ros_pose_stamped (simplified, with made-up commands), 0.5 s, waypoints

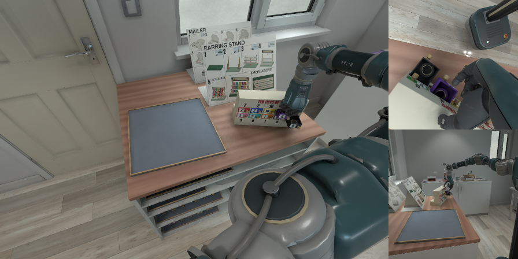R 157 -725 970, 34 -47 -81, -47 66 -58, 38, tips 15 11 125, 15 83 126, 6 44 75, -10 40 66, -22 39 60. Base. Head -50 48. Camera 101 -67 1422, 43 -51 -74, -77 -64 0
pose: {position: {x: 0.1573, y: -0.7249, z: 0.9703}, orientation: {x: -0.292, y: 0.906, z: -0.291, w: 0.096}}
gripper: {position: 0.0375}
thumb: {thumb_x: 0.0149, thumb_y: 0.0108, thumb_z: 0.1247}
index: {index_x: 0.0149, index_y: 0.0829, index_z: 0.1257}
middle: {middle_x: 0.0060, middle_y: 0.0437, middle_z: 0.0745}
ring: {ring_x: -0.0098, ring_y: 0.0401, ring_z: 0.0660}
little: {little_x: -0.0216, little_y: 0.0390, little_z: 0.0595}
base: {forward: 0.0000, left: 0.0000, turn_left: 0.000}
head: {pan: -0.872, tilt: 0.833}

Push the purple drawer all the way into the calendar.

pose: {position: {x: 0.1541, y: -0.7220, z: 0.9453}, orientation: {x: -0.282, y: 0.875, z: -0.376, w: 0.119}}
gripper: {position: 0.0339}
thumb: {thumb_x: 0.0153, thumb_y: 0.0121, thumb_z: 0.1242}
index: {index_x: 0.0150, index_y: 0.0825, index_z: 0.1257}
middle: {middle_x: 0.0061, middle_y: 0.0438, middle_z: 0.0746}
ring: {ring_x: -0.0099, ring_y: 0.0401, ring_z: 0.0668}
little: {little_x: -0.0214, little_y: 0.0391, little_z: 0.0595}
